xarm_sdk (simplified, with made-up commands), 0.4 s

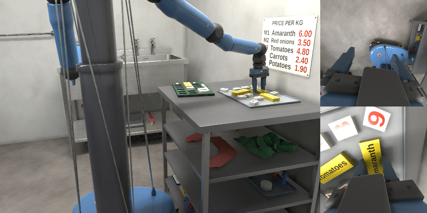R 351 -779 846, 2 -7 -100, 23 -97 7, 41. L 450 293 883, 0 0 -100, 0 -100 0, 94. Base. Camera -1142 -297 1216, 95 6 -30, 5 -100 -3
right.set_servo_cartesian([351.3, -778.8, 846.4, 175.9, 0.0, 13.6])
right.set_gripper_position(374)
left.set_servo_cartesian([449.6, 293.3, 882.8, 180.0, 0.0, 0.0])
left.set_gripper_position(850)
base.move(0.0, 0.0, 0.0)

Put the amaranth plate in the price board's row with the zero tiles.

right.set_servo_cartesian([352.4, -776.7, 873.9, 175.9, 0.0, 12.6])
right.set_gripper_position(298)
base.move(-0.1, 0.0, 0.0)
